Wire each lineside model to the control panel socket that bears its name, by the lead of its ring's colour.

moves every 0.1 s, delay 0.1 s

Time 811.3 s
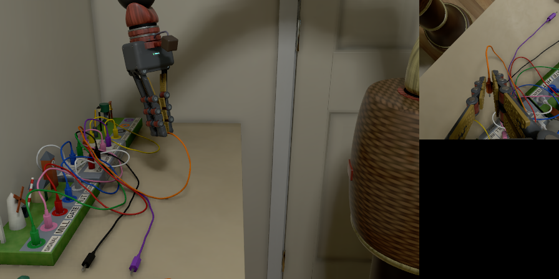C521 R470575460516597483425500434012e545446463

R496496522493529496500
R497496522493529497500
R497496521492528498500
R497495521492528498500
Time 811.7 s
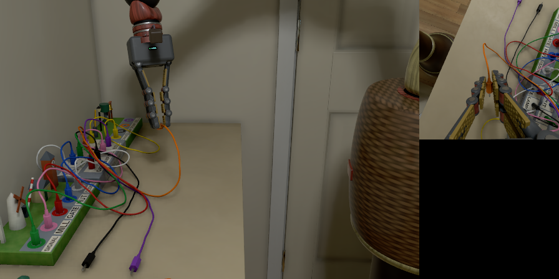C521 R468574468511594467405500470012e544447472

R497495521492528499500
R497496521492529500500
R498496521492529501500
R498496521492529502500
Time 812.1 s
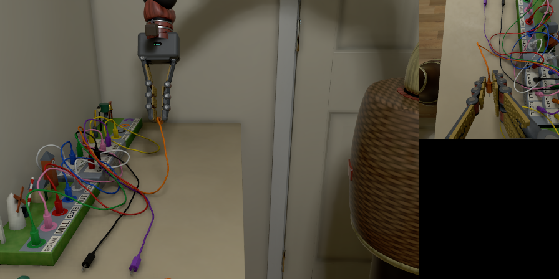C521 R466573477496589455400500510012e547447480

R499497520492529503500
R499497519492528504500
R499497518492528504500
R498496518493528505500
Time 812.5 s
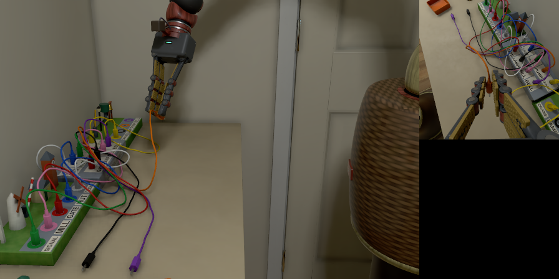C521 R465572485473583451412500548012e554445486

R498497518494529505500
R498497518495529506500
R497497517495529507500
R497497518495528508500
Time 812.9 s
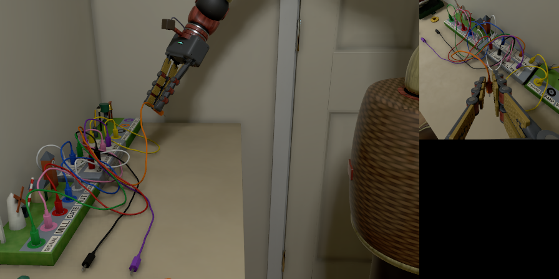C521 R463571493448575460438500579012e562443487

R496497520496528510500
R496497521497528511500
R495497523497527512500
R493497524498525513500
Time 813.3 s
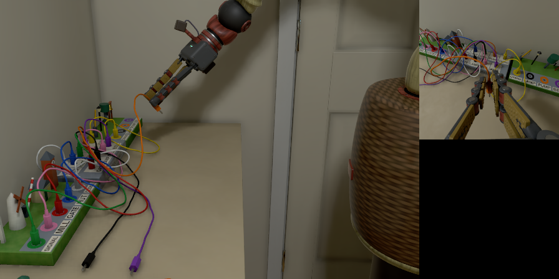C521 R462570501426565480474500596012e571445483

R491498529499523515500
R488498536500521518500
R485498545501518522500e492537510
R481498553502511524500
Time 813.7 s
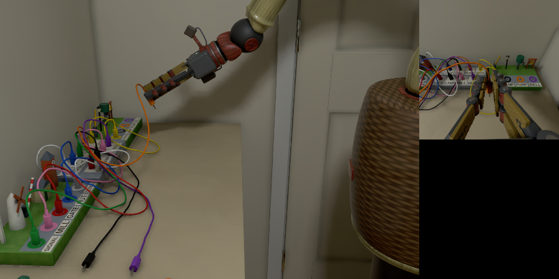C521 R457570515412547504504500600012e578456479

R477500556503505523500
R472504549503501519500
R469507538502500515500
R468515527502500511500
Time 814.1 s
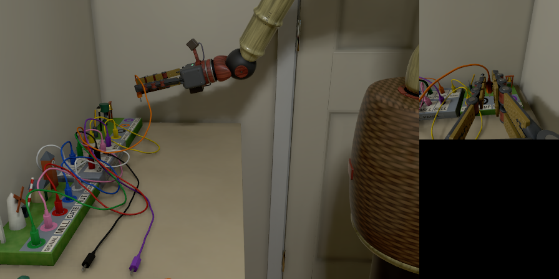C521 R447572536403520511511500599012e569473490

R471530513502500508500
R478538503
R487536498e476536509
R494522497e481520508
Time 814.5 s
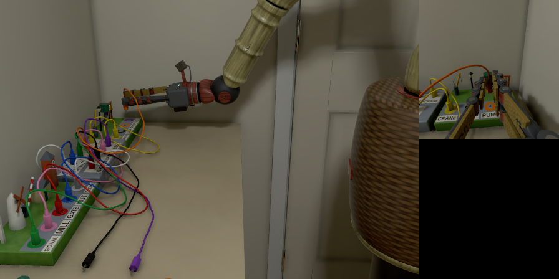C521 R436585542401511511511500599012e558492498

R498510497e488510505
R500500498500500500500
hold
hold
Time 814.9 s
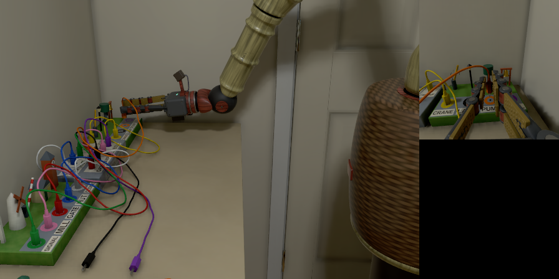C521 R436589542401511512512500599012e554496500

hold
hold
R500498498
hold
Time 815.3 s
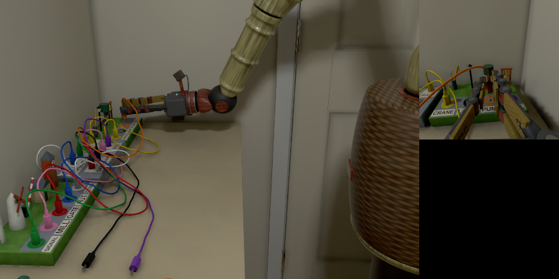C521 R435590542401511512512500599012e554496500

R500497498
hold
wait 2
R501499501
R502499502
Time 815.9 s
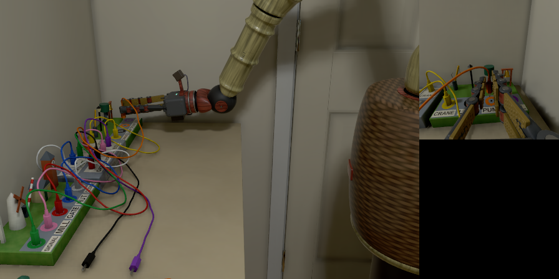C521 R435589541401511512512500599012e554496500

R502501502
R501502500
R501503499
R501503498
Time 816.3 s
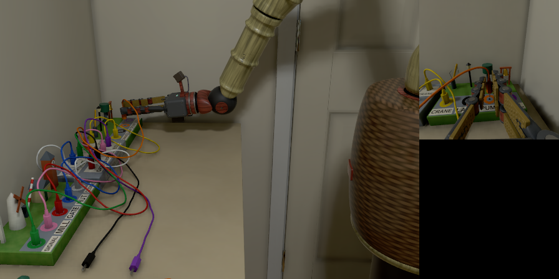C521 R435591542401511511512500599012e554497500

R502503498
R501503498
R501503499
R501504499
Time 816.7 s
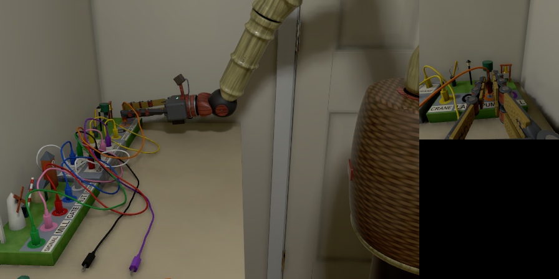C521 R435592542401511512512500599012e554499501

R502505499
R502504499
R502505498
R503505498
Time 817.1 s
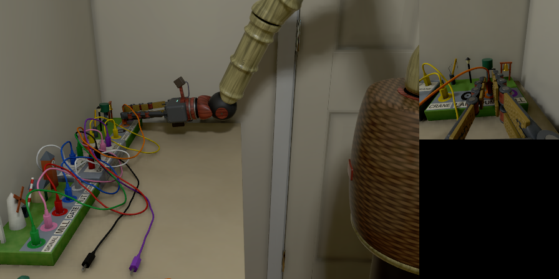C521 R435594542401510511512500599012e553501501

R504506498
R504508497
R505509497
R505511497
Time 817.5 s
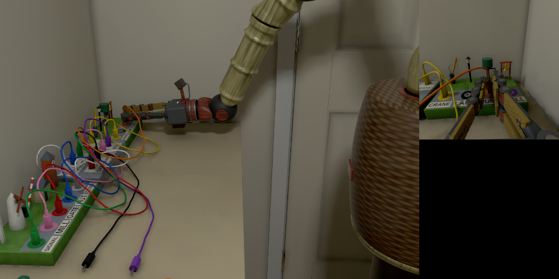C521 R436595542401509512512499599012e553502501

R505510497
R506511496
R506513496
R507515496
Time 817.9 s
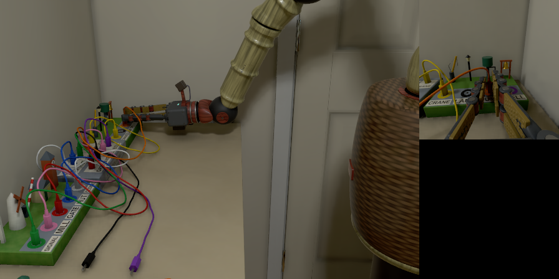C521 R436596542401508512512499599013e553503501

R507516496
R508518495
hold
R499497500500500500500
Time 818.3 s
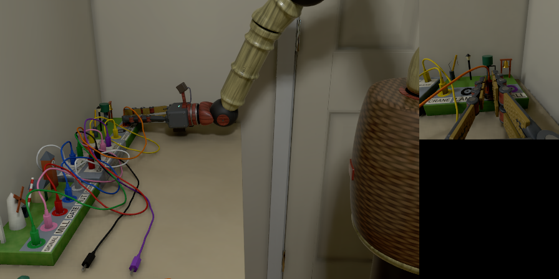C521 R436597542401507512512499599012e552505502

hold
hold
hold
hold
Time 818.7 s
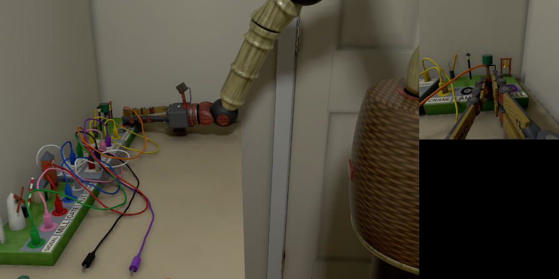C521 R436597542401508512512500599011e553504501

hold
R500496500500500501510
hold
hold
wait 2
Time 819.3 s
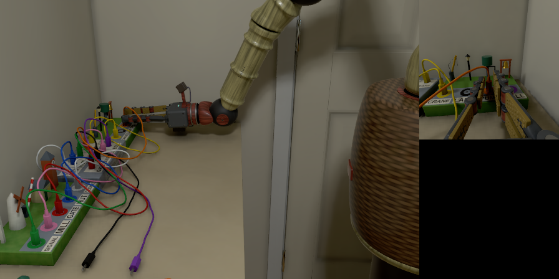C521 R436596542401507512512500599021e553504502

hold
R504496498
R517492497
R529484494500499499500
R535468491500497497500
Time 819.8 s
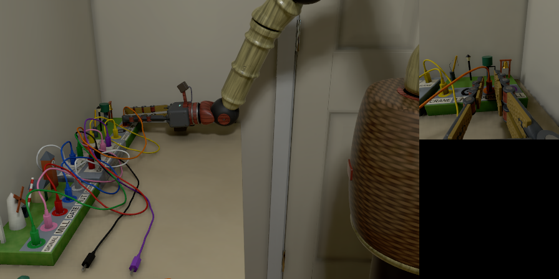C521 R438596542401507512512500599021e554502501

R532455486500493493500
R525458473500486485500
R517470460501479478500
R510480458502475475500
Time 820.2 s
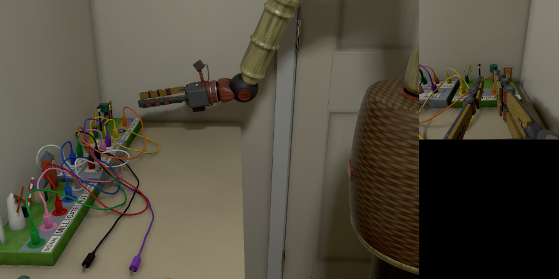C521 R451582536402517503502499600021e564482499

R506486462504473474500
R504490468507472476500
R503492470509470478500
R503493471510469480500
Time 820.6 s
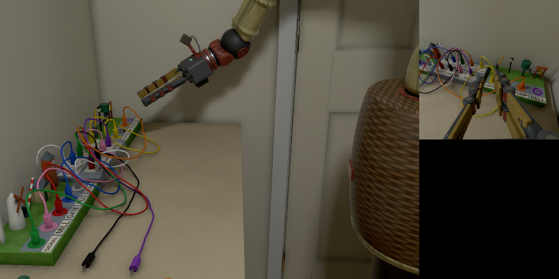C521 R454576520418550472467499595021e564461498

R502493472511469482500
R501494472513469484500
R501495472514468486500
R500495472516468487500
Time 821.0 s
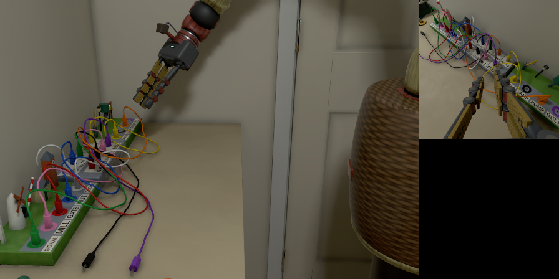C521 R454574509449573454431498572021e555454498

R500496471517468489500
R500495469518468491500
R501496468518468493500
R501496468519469496500
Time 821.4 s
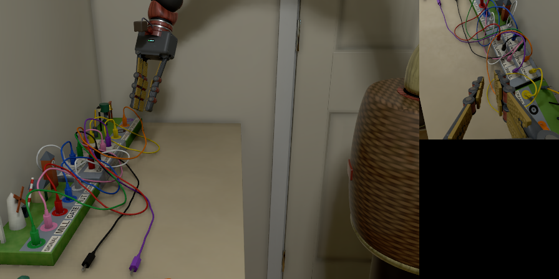C521 R454573497483589457406499535021e545452490

R502497468519469498500
R503496468519469500500
R503497468519468501500
R504498468517468503500
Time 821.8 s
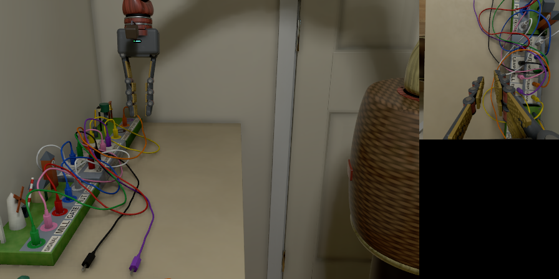C521 R455573484500598479400499492021e542449476

R504498468514467505500
R506499467511466506500
R506499467509465505500
R506499468506465504500
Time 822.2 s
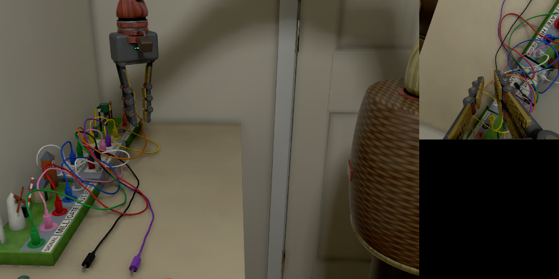C521 R456573470498600501415499447021e545445463

R506499468503465503500
R505499469501464502500
R506500468500464500500
R506500468499464499500
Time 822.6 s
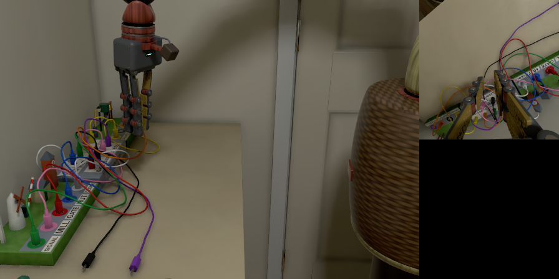C521 R458573457492599505451500413021e549442456

R505500468499464500500
R505500468499464500500
R506500469500464500500
R505500468500463500500
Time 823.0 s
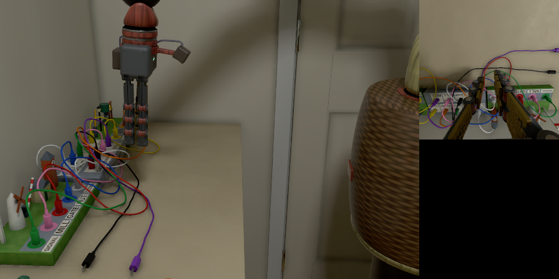C521 R460574443490600501500501400021e550441451

R505501469500463500500
R505501468500464499500
R505501468500464499500
R504501467499463500500
